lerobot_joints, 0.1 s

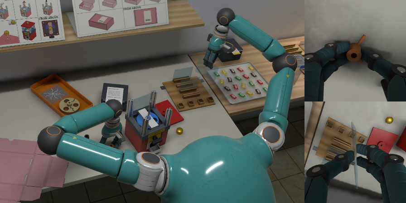R joints 138 72 -79 83 115 -106 -75, 535 -228 293, -3 6 -100, -52 85 7, 0, tips 0 -8 145, 12 7 146, -12 7 146. L joints 101 86 -77 128 89 -77 -9, 417 250 23, 0 0 -100, -26 97 0, 17, tips 0 18 146, 12 -17 147, -12 -17 147. Torso joints 351. Base. Camera -531 587 1318, 63 -33 -70, -36 -93 12
{"right_j1.pos": 137.7, "right_j2.pos": 71.7, "right_j3.pos": -79.1, "right_j4.pos": 83.0, "right_j5.pos": 114.9, "right_j6.pos": -106.5, "right_j7.pos": -75.3, "right_grip.pos": 0, "right_thumb_x.pos": 0.0, "right_thumb_y.pos": -7.6, "right_thumb_z.pos": 145.2, "right_index_x.pos": 11.5, "right_index_y.pos": 7.3, "right_index_z.pos": 146.3, "right_middle_x.pos": -11.5, "right_middle_y.pos": 6.8, "right_middle_z.pos": 146.3, "left_j1.pos": 101.4, "left_j2.pos": 86.3, "left_j3.pos": -77.2, "left_j4.pos": 128.3, "left_j5.pos": 89.4, "left_j6.pos": -77.4, "left_j7.pos": -8.9, "left_grip.pos": 14, "left_thumb_x.pos": 0.0, "left_thumb_y.pos": 17.5, "left_thumb_z.pos": 145.5, "left_index_x.pos": 11.5, "left_index_y.pos": -16.9, "left_index_z.pos": 146.7, "left_middle_x.pos": -11.5, "left_middle_y.pos": -17.0, "left_middle_z.pos": 146.7, "t1.pos": 351.3, "forward.pos": 0.0, "left.pos": 0.0, "turn_left.pos": 0.0}

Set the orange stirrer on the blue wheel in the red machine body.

{"right_j1.pos": 137.7, "right_j2.pos": 71.7, "right_j3.pos": -79.1, "right_j4.pos": 83.0, "right_j5.pos": 114.9, "right_j6.pos": -106.5, "right_j7.pos": -75.3, "right_grip.pos": 0, "right_thumb_x.pos": 0.0, "right_thumb_y.pos": 7.4, "right_thumb_z.pos": 138.1, "right_index_x.pos": 11.5, "right_index_y.pos": -4.1, "right_index_z.pos": 140.9, "right_middle_x.pos": -11.5, "right_middle_y.pos": -7.0, "right_middle_z.pos": 139.5, "left_j1.pos": 101.4, "left_j2.pos": 86.3, "left_j3.pos": -77.2, "left_j4.pos": 128.3, "left_j5.pos": 89.4, "left_j6.pos": -77.4, "left_j7.pos": -8.9, "left_grip.pos": 9, "left_thumb_x.pos": 0.0, "left_thumb_y.pos": 16.5, "left_thumb_z.pos": 145.5, "left_index_x.pos": 11.5, "left_index_y.pos": -15.9, "left_index_z.pos": 146.7, "left_middle_x.pos": -11.5, "left_middle_y.pos": -12.0, "left_middle_z.pos": 146.7, "t1.pos": 351.3, "forward.pos": 0.0, "left.pos": 0.2, "turn_left.pos": 0.0}
